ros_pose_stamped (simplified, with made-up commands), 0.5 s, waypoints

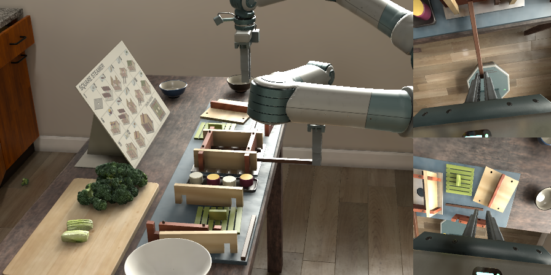R 645 -286 164, 0 0 -100, 0 -100 0, 22. L 395 29 40, 0 0 -100, 0 -100 0, 10. Base. Camera 303 1793 976, 20 -88 -44, -98 -20 -5
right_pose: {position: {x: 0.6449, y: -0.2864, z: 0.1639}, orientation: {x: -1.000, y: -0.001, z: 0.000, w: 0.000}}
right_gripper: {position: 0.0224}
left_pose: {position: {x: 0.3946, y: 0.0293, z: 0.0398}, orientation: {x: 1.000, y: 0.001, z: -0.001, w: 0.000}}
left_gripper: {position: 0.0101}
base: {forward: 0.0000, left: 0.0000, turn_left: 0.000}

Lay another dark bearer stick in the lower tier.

right_pose: {position: {x: 0.6452, y: -0.2864, z: 0.1637}, orientation: {x: -1.000, y: -0.001, z: 0.000, w: 0.000}}
left_pose: {position: {x: 0.4066, y: 0.0297, z: 0.0412}, orientation: {x: 1.000, y: 0.001, z: -0.001, w: 0.000}}
left_gripper: {position: 0.0000}
base: {forward: 0.0000, left: -0.0001, turn_left: -0.001}
